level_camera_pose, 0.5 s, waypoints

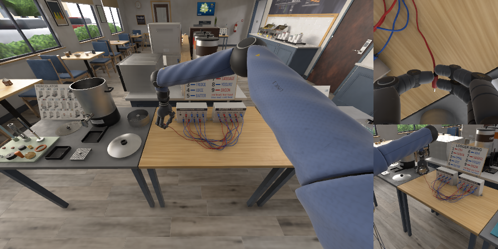R -149 607 714, -3 100 4, -64 1 -77, 2, tips 0 -15 159, 15 7 161, -15 12 161. Base. Camera 710, 0 64 77, 100 0 0
R463652429497600504436501423002t500500500i500500500m500500500 B500500500

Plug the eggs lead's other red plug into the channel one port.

R479647440499600505402500482000t500512493i500490494m500489494
